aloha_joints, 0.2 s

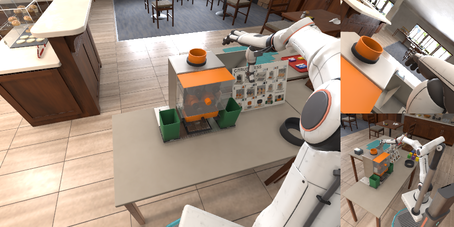R joints 2 23 78 37 52 -85, 791 128 409, 25 18 -95, 70 64 30, 136, tips 21 -53 149, 30 185 147, 6 185 148, -18 186 143, -45 180 115. Torso joints 501. Base. Camera 17 184 827, 63 23 -74, 34 -94 0
[0.034, 0.405, 1.366, 0.650, 0.914, -1.486, 1.00, 0.021, -0.053, 0.149, 0.030, 0.185, 0.147, 0.006, 0.185, 0.148, -0.018, 0.186, 0.143, -0.045, 0.180, 0.115, 0.501, 0.000, 0.000, 0.000]

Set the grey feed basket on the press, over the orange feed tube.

[0.117, 0.404, 1.447, 0.726, 0.820, -1.337, 1.00, 0.021, -0.053, 0.149, 0.030, 0.185, 0.147, 0.006, 0.186, 0.149, -0.018, 0.186, 0.143, -0.045, 0.180, 0.115, 0.501, 0.000, 0.000, 0.000]
